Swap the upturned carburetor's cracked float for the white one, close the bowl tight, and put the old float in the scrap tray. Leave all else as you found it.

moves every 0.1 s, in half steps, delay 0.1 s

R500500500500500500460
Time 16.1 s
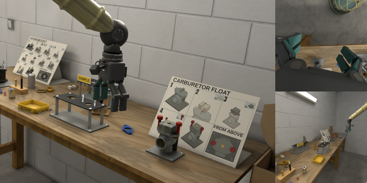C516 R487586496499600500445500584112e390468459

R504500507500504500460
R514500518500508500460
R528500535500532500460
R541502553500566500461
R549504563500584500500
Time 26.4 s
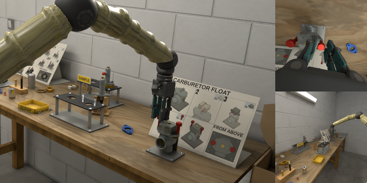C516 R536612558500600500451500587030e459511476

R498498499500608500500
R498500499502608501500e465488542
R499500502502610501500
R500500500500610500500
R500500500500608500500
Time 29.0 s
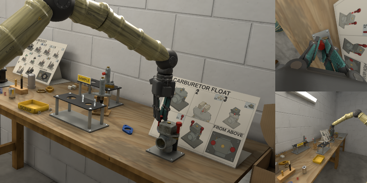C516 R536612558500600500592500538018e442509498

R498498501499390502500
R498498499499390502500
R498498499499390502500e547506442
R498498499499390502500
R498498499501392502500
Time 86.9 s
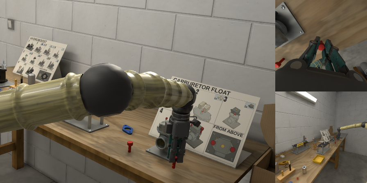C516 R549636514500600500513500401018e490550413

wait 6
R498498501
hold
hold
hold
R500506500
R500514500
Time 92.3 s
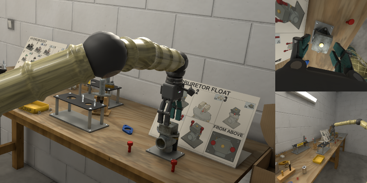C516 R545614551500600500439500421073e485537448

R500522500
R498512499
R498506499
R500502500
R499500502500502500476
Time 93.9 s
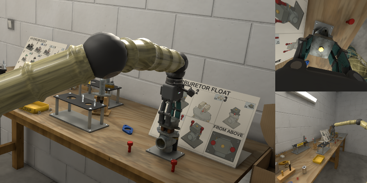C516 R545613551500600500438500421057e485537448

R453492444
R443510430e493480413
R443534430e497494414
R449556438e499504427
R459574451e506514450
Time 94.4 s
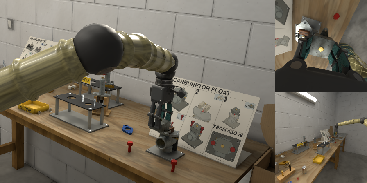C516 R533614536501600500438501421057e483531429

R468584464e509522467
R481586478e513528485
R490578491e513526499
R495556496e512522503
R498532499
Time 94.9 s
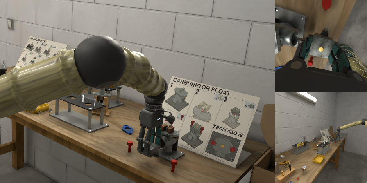C516 R525637527500600500438500421057e486538421

R498516499
R498508501
R499502502
hold
hold
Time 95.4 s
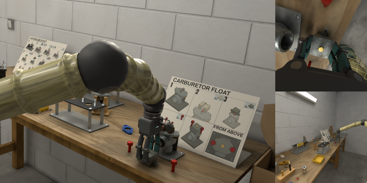C516 R525641527500600500438500421057e486539422

R498504499
R498512499
R500514500
R499510502
R498506501
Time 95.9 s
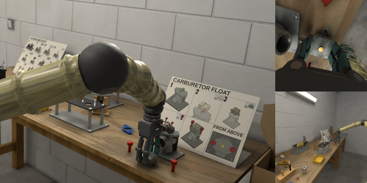C516 R525644527500600500438500421057e487540422

R498504499
R500502500
R500502500500500500515
hold
hold
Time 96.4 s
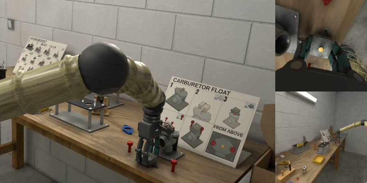C516 R525645527500600500438500421065e487540422

hold
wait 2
R499484502
R499466502500502500500
R499440502500514500500
R501420502500532500486e483464495
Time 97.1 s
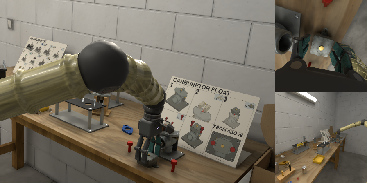C516 R525641527500600500438500422073e486539422

R509408513500564500500e477454508
R518406526500592500500e473446532
R532412542499602502500e471446558
R543424553499604502500e474456578
R552442566500606500500e480472594
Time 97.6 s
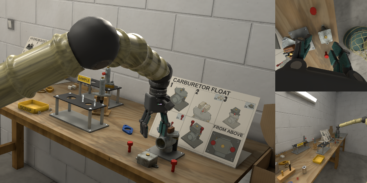C516 R530618532500600500403500477058e480526428

R555458571498602499500e484486603
R550480566500584500500e492502597
R539500552501562498500e496512576
R524514527501534498500
R508520508501512498500
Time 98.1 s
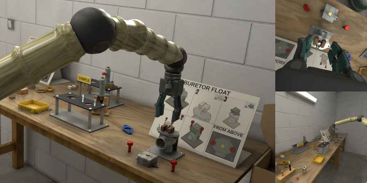C516 R543608549499600500418500558059e476524453

R500518500
R498510499
R500504500
hold
hold
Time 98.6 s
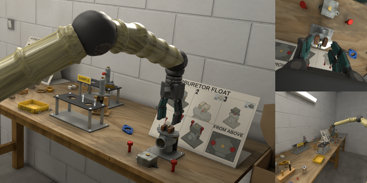C516 R544612550500600500422500562059e476525455

hold
R500510500500498500500
R500520500
R500528500500498500500
R500532500
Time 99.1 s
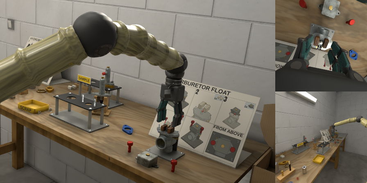C516 R544615550500600500421500561059e477526455

R500526500
R500518500
R498510499
R498506499
hold
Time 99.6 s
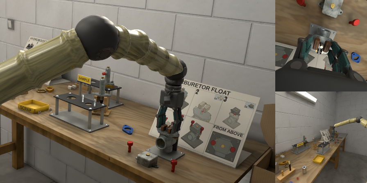C516 R545621550500600500421500561059e478528456

hold
R499498502500500500487
hold
hold
hold
hold
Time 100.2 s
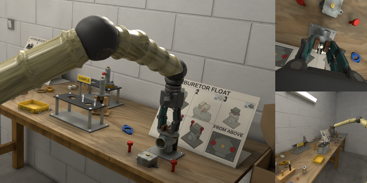C516 R545621550500600500421500561048e478528456

R498500499500500500497
hold
hold
R500500500
hold
hold
R500502500
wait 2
R500490500
R500478500
R498464499e498492493
R495460503
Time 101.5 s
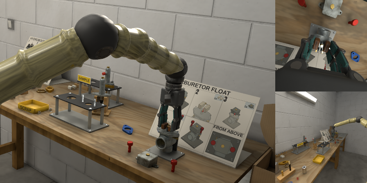C516 R545617550500600500421500561048e478527456

R485464510
R467472522
R444490536
R427512546
R422530549e487490525
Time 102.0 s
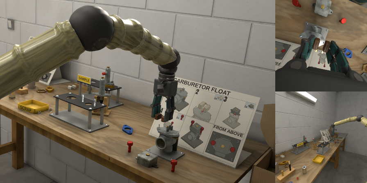C516 R535611556500600500421500561047e474522457

R426538550e490496528
R429546547e491500533
R432554543e492504535
R437564541e496510536
R447570535
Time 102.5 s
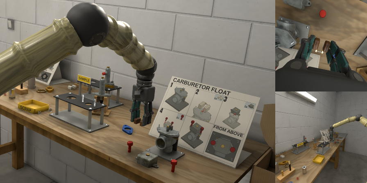C516 R516624569501600500421501561047e471521466

R462572525
R477564514
R488546505
R496528501
R500514500
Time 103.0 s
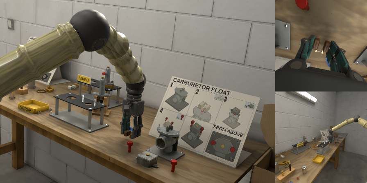C516 R508641573500600500421500561047e471526474

R500506500
R500502500
hold
hold
R500506500
R500512500
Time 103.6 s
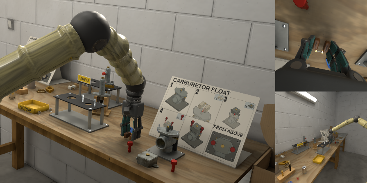C516 R508642573500600500421500561047e471527475

R500514500e506512500
R498512499
R498510499
hold
hold
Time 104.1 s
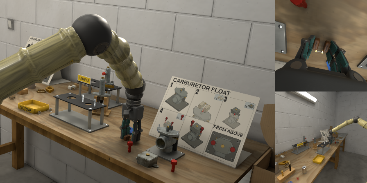C516 R508646573500600500421500561048e472529475

R500500500500500500511
hold
hold
hold
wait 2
R500486500
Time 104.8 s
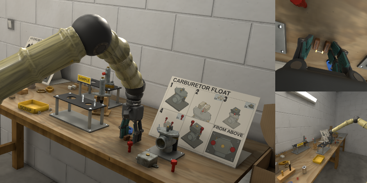C516 R508646573500600500421500561059e472529475

R500470500500504500500
R499444496500518500500
R502424492500538500500
R507410481500566500500e465442484
R510408470499588502500e458434480
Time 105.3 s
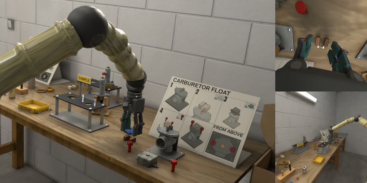C516 R509634572500600500431500572059e468522473

R516412457499596502500e451432480
R518416449500598500500e448434479
R520424441500598500500e446438477
R524428434499598502500e448440479
R526432430499600502500e447446483
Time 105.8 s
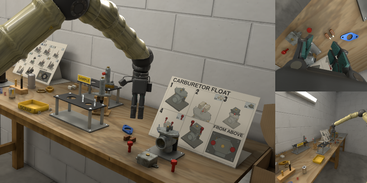C516 R513611560500600501514499599059e455503467

R528436429498600499500e446450485
R527440426498598499500
R530442423499598502500
R530448421499598502500
R530450421498596499500e454470502
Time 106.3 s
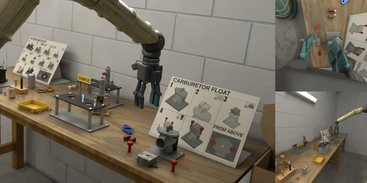C516 R521594540500600501589500546059e441490463

R527456426498588499500
R524464436500574500500
R517476455498548499500
R509486474498522499500
R506494487
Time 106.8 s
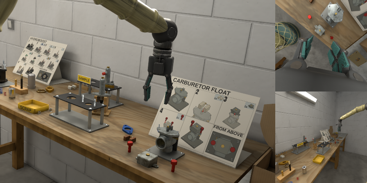C516 R528583521500600501597500474059e431484463

R505496491
hold
R500500500500500500500
hold
hold
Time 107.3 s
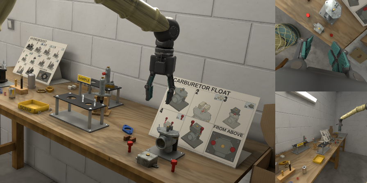C516 R529582519500600500596500471059e431484462

hold
B502500504
R498498501 B505500512
B508500521
R500502506 B511500530
B514501538
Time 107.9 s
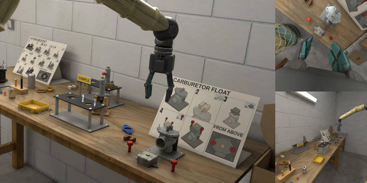C516 R528582527500600501597500474059e432483467

R499500504 B517501545
B520501551
B523501558
R499500504 B525501564
B527502569
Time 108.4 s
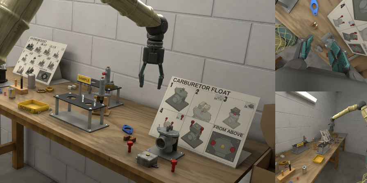C516 R521582576500600500600500495059e439484501

B529502574
B530502576
B530502578
R498498499 B531502580
B531503580
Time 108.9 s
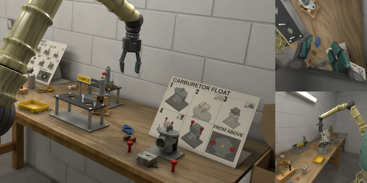C516 R497582633500600500598500521059e438484536

B531503580
B530502576
B529502573
B528502573
B527502569
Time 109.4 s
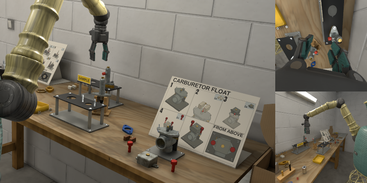C516 R452582689500600500587500549059e425484579

B525502562
B522502556
B519502550
R501498496 B517501542
B514501535
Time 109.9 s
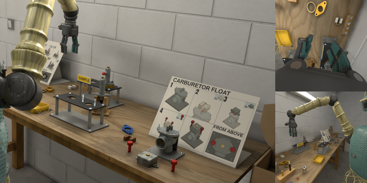C516 R407582721500600500573500568059e407484608

B511501528
R503498497 B507501520
B504501511
R505498497
hold
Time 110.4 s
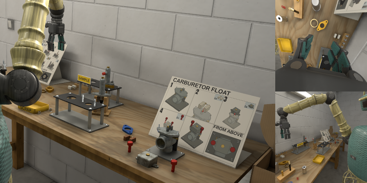C516 R388582731500600500567500575059e398484618

hold
hold
R506506508 B500500500
R516516517
R528534533
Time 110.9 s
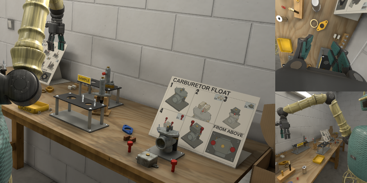C516 R389582731500600500566500575059e398484619

R537548546
R543558553
R546566552
R544570550501498498500e526548557
R539574546
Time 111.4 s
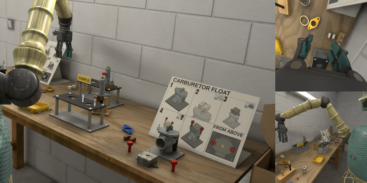C516 R399596744500600500566501575059e403494632

R534580541
R532584536502500501500
R525586530
R518588524e514548541
R510582515e511542534
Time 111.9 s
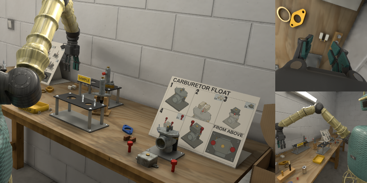C516 R409618755500600499566501575059e408508647

R506570508e506534524
R502548501502498499500
R501528498
R499514498500500500500
R498508499
